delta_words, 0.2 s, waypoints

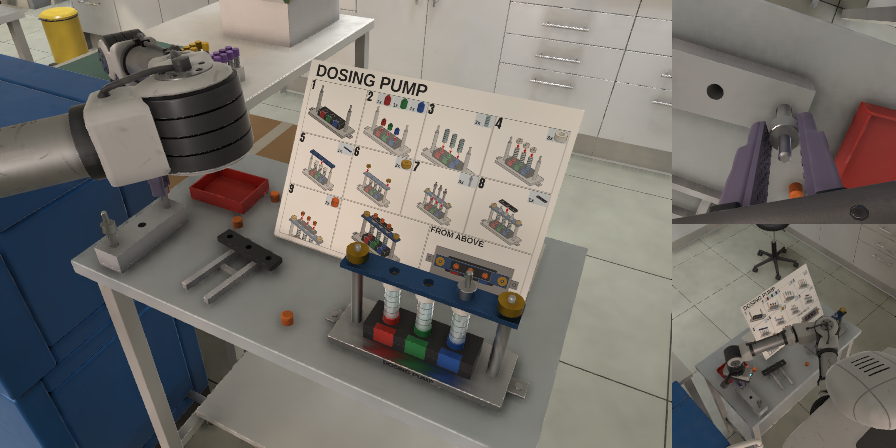R -305 497 766, 1 100 0, -3 0 100, 21. Base. Camera 579, -1 61 79, 100 1 0

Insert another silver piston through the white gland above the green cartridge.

R right 0 cw 1 close 8 B499500500
